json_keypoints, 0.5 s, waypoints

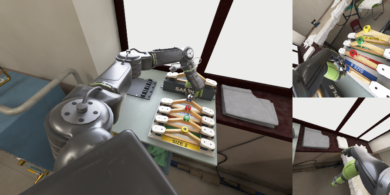R 578 -113 400, 0 0 -100, 100 0 0, 96, tips 15 -12 123, 21 106 124, 4 106 125, -13 107 122, -28 104 102. L 544 311 124, 0 0 -100, -8 100 0, 16, tips 15 -29 124, 25 -60 126, 5 -60 125, -10 -43 56, -22 -42 51. Base. Head 54 48. Camera 70 66 641, 39 54 -74, 81 -59 0
{"right": {"points": [578.5, -112.2, 519.7, 520.3, -112.5, 399.8, 636.3, -112.5, 399.6], "thumb": [14.9, -12.0, 123.1], "index": [21.1, 105.6, 124.2], "middle": [3.9, 106.3, 125.3], "ring": [-12.5, 106.7, 121.6], "little": [-28.2, 104.4, 102.2]}, "left": {"points": [544.1, 310.7, 243.9, 542.8, 328.7, 123.9, 545.6, 292.9, 123.9], "thumb": [15.2, -28.9, 124.0], "index": [25.0, -59.6, 125.7], "middle": [5.3, -60.0, 124.9], "ring": [-9.8, -43.2, 55.7], "little": [-22.1, -41.9, 51.0]}, "base": [0.0, 0.0, 0.000], "head": [0.944, 0.833]}

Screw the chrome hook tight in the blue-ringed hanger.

{"right": {"points": [579.0, -113.3, 519.3, 520.7, -113.5, 399.5, 636.7, -113.5, 399.2]}, "left": {"points": [545.4, 309.3, 243.4, 549.9, 318.5, 123.4, 540.5, 299.4, 123.4], "thumb": [17.2, -49.4, 117.5], "index": [22.0, -48.6, 121.7], "middle": [5.3, -52.3, 121.7], "ring": [-9.9, -42.7, 55.8], "little": [-21.5, -41.1, 51.3]}}
